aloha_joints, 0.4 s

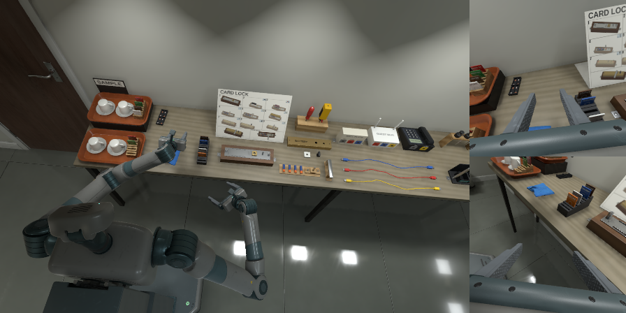R joints -20 43 21 129 -105 69 -32, 449 -348 45, 52 54 -66, 72 -69 0, 118. L joints 51 -2 -58 100 -4 -97 -125, 713 -101 172, 82 -4 -57, -6 -100 -1, 57. Torso joints 701. Base. Camera -106 -382 1427, 49 -2 -87, 7 -100 6
[0.887, -0.037, -1.009, 1.741, -0.065, -1.691, -2.190, 0.44, -0.350, 0.743, 0.361, 2.252, -1.828, 1.205, -0.563, 0.92, 0.701, 0.000, 0.000, 0.000]

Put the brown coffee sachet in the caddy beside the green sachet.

[0.930, -0.273, -1.068, 1.308, -0.151, -1.518, -2.067, 0.44, -0.350, 0.742, 0.360, 2.252, -1.829, 1.205, -0.563, 0.92, 0.701, 0.000, 0.000, 0.000]
